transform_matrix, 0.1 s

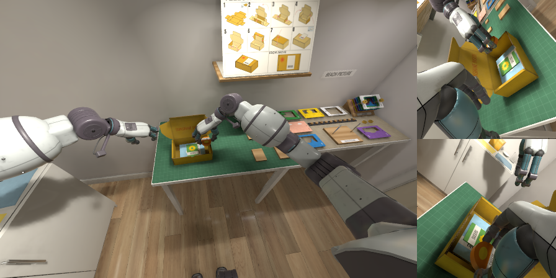R 661 -75 109, 10 -1 -100, -3 100 -1, 49, tips 21 24 153, 30 93 155, 5 92 154. L 656 230 172, 41 11 -91, -26 96 -1, 54, tips 21 -21 153, 30 -95 155, 6 -95 155. Base. Head -9 49. Camera 167 -12 686, 65 -10 -75, -15 -99 0
right matrix: -0.995 -0.028 0.099 0.661 -0.029 1.000 -0.005 -0.075 -0.099 -0.008 -0.995 0.109; gripper: 0.049; thumb: 0.021 0.024 0.153; index: 0.030 0.093 0.155; middle: 0.005 0.092 0.154
left matrix: -0.874 -0.264 0.408 0.656 -0.242 0.965 0.105 0.230 -0.421 -0.006 -0.907 0.172; gripper: 0.054; thumb: 0.021 -0.021 0.153; index: 0.030 -0.095 0.155; middle: 0.006 -0.095 0.155
base: 0.000 0.000 0.000
head: -0.150 0.851

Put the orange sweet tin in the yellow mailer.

right matrix: -0.994 -0.029 0.102 0.662 -0.029 1.000 -0.001 -0.023 -0.102 -0.004 -0.995 0.109; gripper: 0.034; thumb: 0.023 0.036 0.151; index: 0.030 0.085 0.154; middle: 0.006 0.089 0.154
left matrix: -0.874 -0.263 0.409 0.656 -0.242 0.965 0.105 0.230 -0.422 -0.007 -0.907 0.172; gripper: 0.053; middle: 0.006 -0.094 0.155
head: -0.151 0.851
